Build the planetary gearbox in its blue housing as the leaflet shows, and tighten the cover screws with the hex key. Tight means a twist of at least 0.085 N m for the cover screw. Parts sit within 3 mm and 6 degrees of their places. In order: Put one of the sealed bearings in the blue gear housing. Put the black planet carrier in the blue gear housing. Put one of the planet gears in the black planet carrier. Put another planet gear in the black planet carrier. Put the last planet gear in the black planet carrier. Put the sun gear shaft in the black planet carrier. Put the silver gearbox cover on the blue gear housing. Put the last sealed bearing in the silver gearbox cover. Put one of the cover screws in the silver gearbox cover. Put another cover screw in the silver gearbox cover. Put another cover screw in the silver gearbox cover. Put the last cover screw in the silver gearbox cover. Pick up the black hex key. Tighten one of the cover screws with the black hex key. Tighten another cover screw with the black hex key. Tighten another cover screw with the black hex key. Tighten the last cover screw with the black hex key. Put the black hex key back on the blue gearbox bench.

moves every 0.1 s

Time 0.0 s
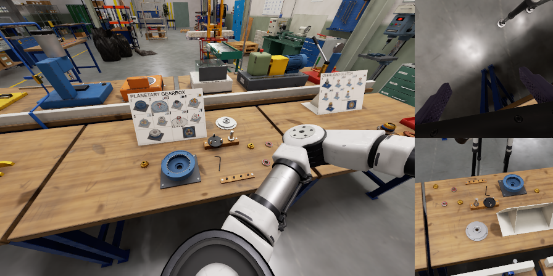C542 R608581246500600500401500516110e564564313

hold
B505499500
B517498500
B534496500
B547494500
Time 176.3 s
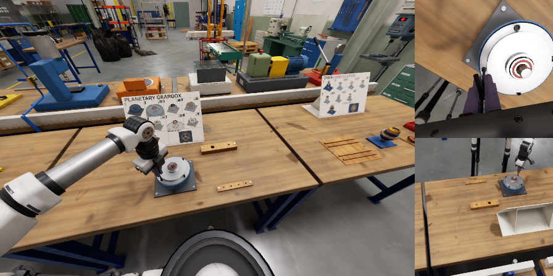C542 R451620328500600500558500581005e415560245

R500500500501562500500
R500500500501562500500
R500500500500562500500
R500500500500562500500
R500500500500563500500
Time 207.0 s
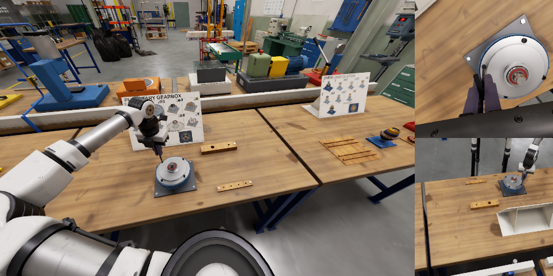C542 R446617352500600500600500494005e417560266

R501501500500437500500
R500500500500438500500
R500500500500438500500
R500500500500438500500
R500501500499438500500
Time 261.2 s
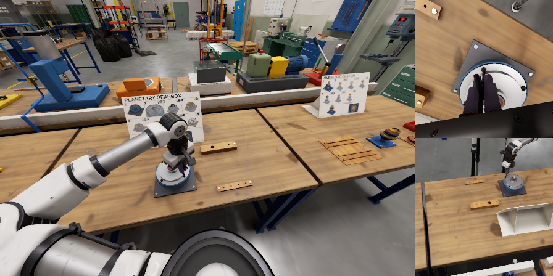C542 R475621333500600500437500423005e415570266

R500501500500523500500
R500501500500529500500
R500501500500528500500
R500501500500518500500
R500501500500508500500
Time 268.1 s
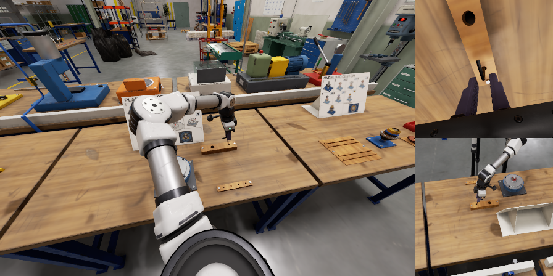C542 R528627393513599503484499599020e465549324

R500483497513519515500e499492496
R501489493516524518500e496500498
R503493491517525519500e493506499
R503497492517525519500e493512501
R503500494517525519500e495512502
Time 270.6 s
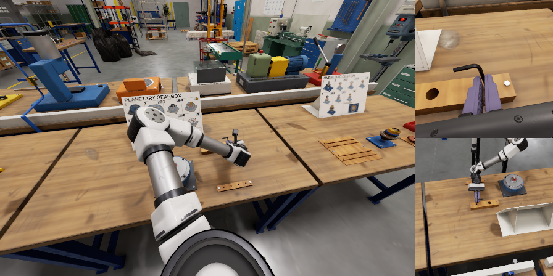C542 R529636393492549587597483518006e461558325

hold
hold
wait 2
R499488500
R498477500
R498472500
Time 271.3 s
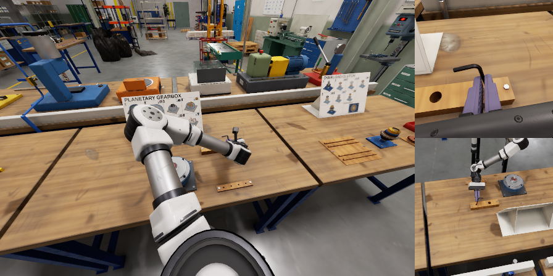C542 R529632393492549587597483518005e460555323

R497474498498500500500e490485489
R493481491487502501500e477492482
R489490482476505502500e466501477
R488501475470508502500e469503478
R488510472468508501500e478501483
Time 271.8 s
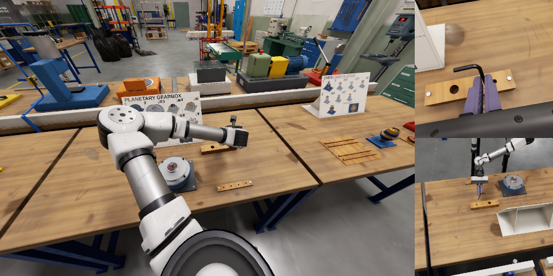C542 R525624386495571570598490516005e449551314

R489516472467508501500e484510490
R489518472467508502500e489515497
R489519472467508502500e496515502
R488518472468508502500
R489518471468508502500
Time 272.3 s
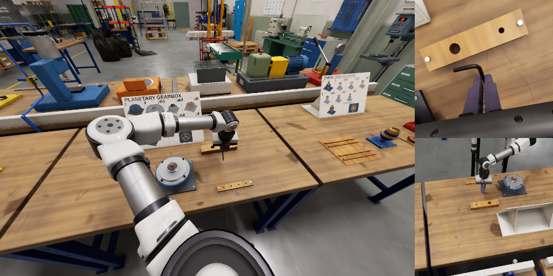C542 R519633371500598521600499505005e444557312

R488518471467508502500
R489520473467508502500
R489521475468507502500
R492521479471507502500e518520518
R494520485476506502500e519518517
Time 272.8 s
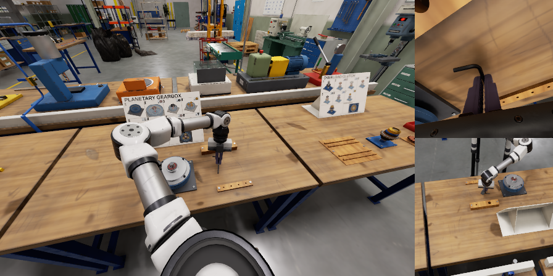C542 R514643358497594466600500492005e450567320

R496517492484504502500
R498514496490502501500
R499508499
hold
R500500500
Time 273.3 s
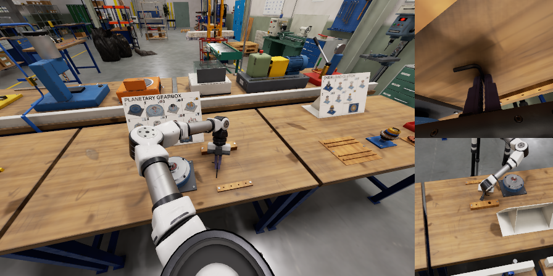C542 R513649356494587450599500488005e455573324

hold
R500500500500500500511
hold
hold
R500499500
hold
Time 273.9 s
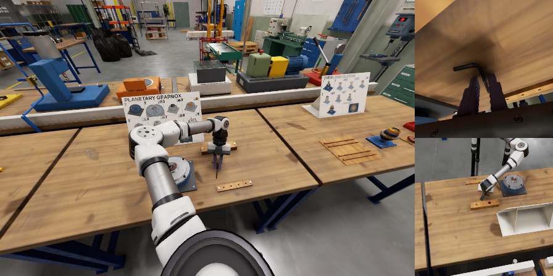C542 R513648356494587450599500488016e455573324

hold
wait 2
R499481494500500500524
R498463486
R497456473
R497462465
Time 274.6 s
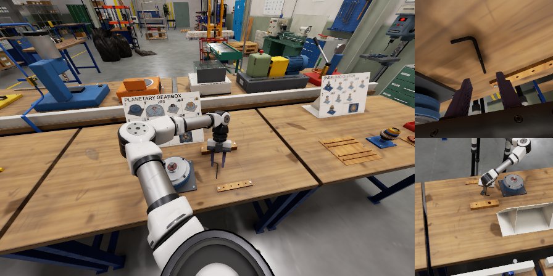C542 R512637350494587451599500488040e451565320

R498477475
R499492490
R500500499
hold
hold
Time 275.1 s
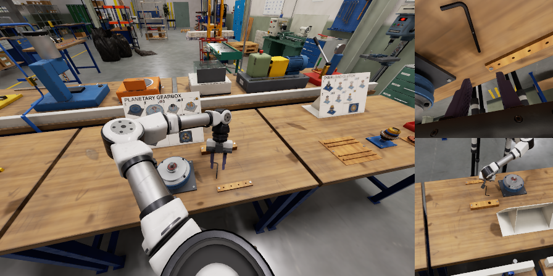C542 R512631344494587450599500488040e447561316

hold
hold
hold
hold
hold
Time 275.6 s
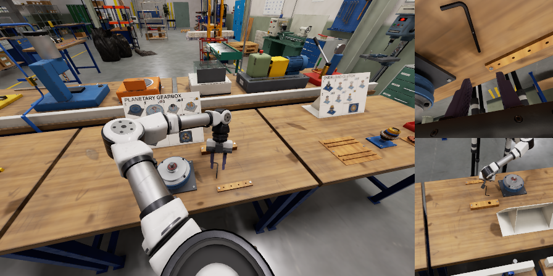C542 R512631344494587450599500488040e447561316

hold
hold
hold
hold
hold
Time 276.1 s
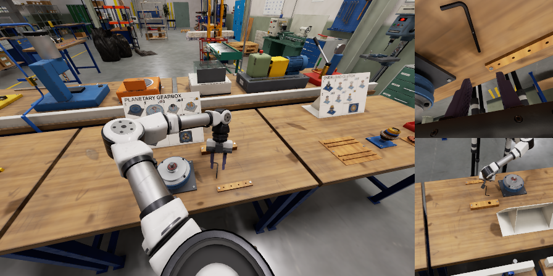C542 R512631344494587450599500488040e447561316

done
